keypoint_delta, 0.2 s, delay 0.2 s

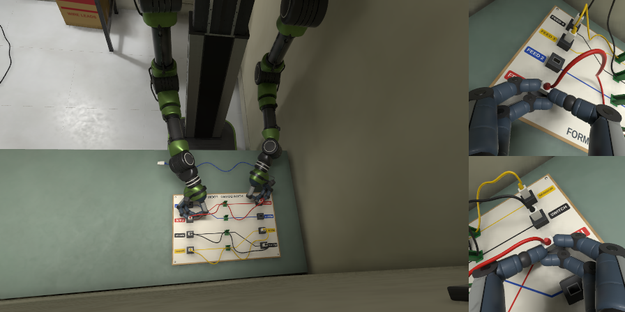R 28 1119 234, -6 69 -72, -94 21 28, 0, tips 0 -8 127, 12 16 132, -12 -2 126. L 313 1121 318, 16 69 -70, -88 -23 -43, 0, tips 0 9 129, 12 -16 131, -12 1 126. Base. Camera 1162, 16 89 42, 98 -18 0

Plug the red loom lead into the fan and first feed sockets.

R501509498500503503500503504t500515489i500480489m500496497 L499508497498504504498504504t500486492i500520487m500504497 B500500500
